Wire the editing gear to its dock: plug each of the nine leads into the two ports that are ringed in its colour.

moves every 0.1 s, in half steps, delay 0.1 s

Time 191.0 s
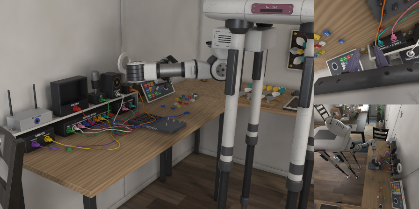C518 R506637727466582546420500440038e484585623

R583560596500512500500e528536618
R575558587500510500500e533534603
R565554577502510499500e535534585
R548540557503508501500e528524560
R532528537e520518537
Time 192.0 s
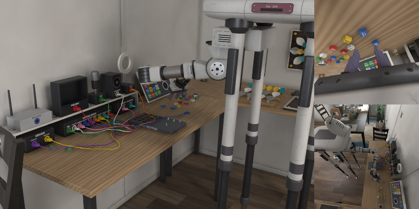C518 R528654753471582549414500449038e493595651

R500514500
R499528503
R501540504
R501546504
R501546502e507520503
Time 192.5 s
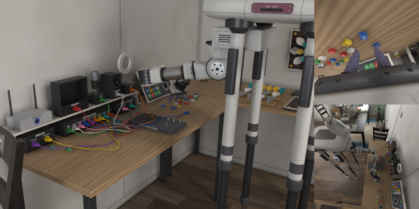C518 R528662754471582549414500449038e495599651

R501540502e507516503
R501532502e506516501
R500526500e504514499
R500516500e502508499
hold
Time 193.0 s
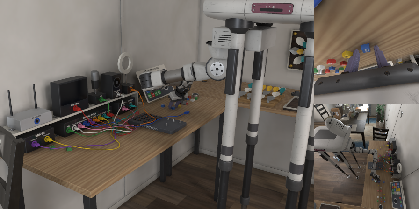C518 R528669754471582549414500449038e496603652

R500500500
R500500500500500500479
hold
hold
hold
hold
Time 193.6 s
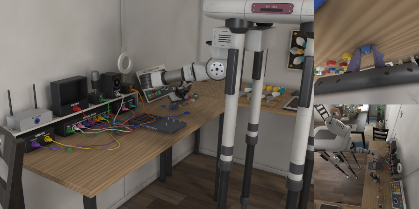C518 R528669754471582549414500449020e496603652

hold
hold
R500500500500500500495
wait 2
R502490499500494500500
R502482496500488500500
R506484494500480500500
R506494494500472500500e516508523
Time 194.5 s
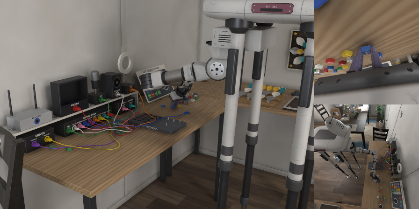C518 R528667753467582547418500443020e497603653

R510500493500466500500e520510530
R509500492500464500500
R511500491500464500500
R509502492500468500500
R507510493498476501500
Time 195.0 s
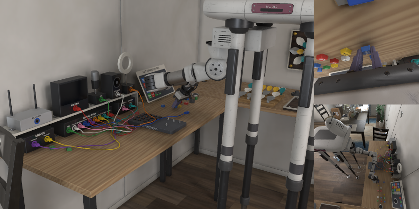C518 R531667751454582534441500419020e502607660

R502514496499486503500
R502510499
R500506500500498500500
hold
R500500500
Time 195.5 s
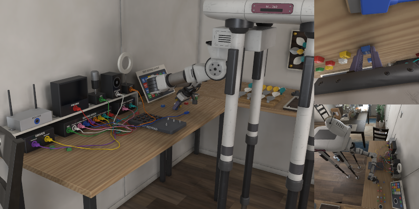C518 R531669751452582532445500417020e504609662

hold
hold
R500500500500500500513
hold
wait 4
R502496499
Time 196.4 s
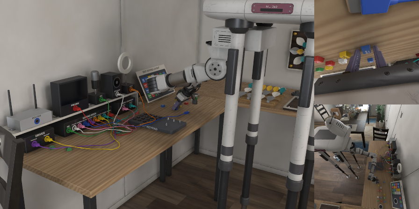C518 R531669751452582532445500417033e504609662

R510484493e497490502
R518466488e495484503
R528450481e493478504
R535438477500504500500
R535436474500520500500
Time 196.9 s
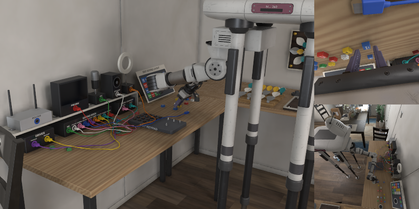C518 R536661748452582532444500417033e503605663

R529442476500538500500
R520458479500550500500e462466458
R512472485500556500500e457462447
R508480487500558500500
R508482487500558500500
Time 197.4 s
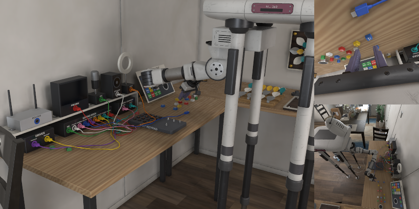C518 R542650742467582548417499444033e494597651

R510488486499560498500
R511494483499560498500e469470436
R511498483502558499500e474470440
R511502483502558499500e478468445
R509508482500560500500e483470453
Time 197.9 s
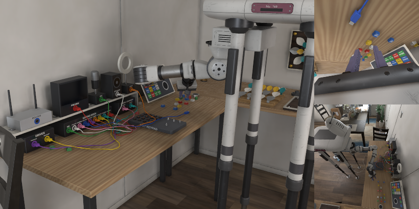C518 R544647738496582557400500493033e487590636

R508512480500560500500e485462460
R510516479500558500500
R510518479500558500500
R510520479500558500500
R507518481500552500500
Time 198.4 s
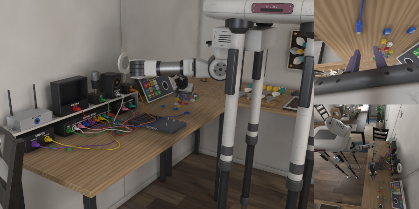C518 R547652733528582550413500549033e484581629

R506516484500540500500
R505510489500528500500
R503506493500516500500
hold
hold
